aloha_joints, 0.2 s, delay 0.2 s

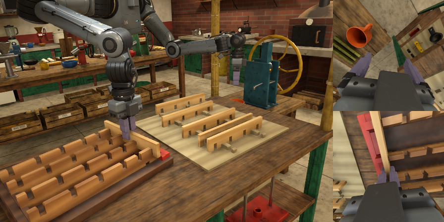R joints 79 93 -103 96 -66 -2 120, 310 -601 76, 0 0 -100, -46 -89 0, 11. L joints 35 -7 -12 67 5 -103 9, 607 117 68, 0 0 -100, 0 -100 0, 94. Torso joints 502. Base. Camera 661 -1262 435, -29 88 -36, 95 29 -6
[0.610, -0.124, -0.209, 1.173, 0.086, -1.793, 0.159, 1.00, 1.385, 1.630, -1.795, 1.677, -1.159, -0.029, 2.092, 0.12, 0.502, 0.000, 0.000, 0.000]

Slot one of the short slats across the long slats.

[0.610, -0.124, -0.209, 1.172, 0.086, -1.793, 0.159, 1.00, 1.351, 1.607, -1.821, 1.654, -1.100, -0.026, 2.091, 0.00, 0.502, 0.000, 0.000, 0.000]
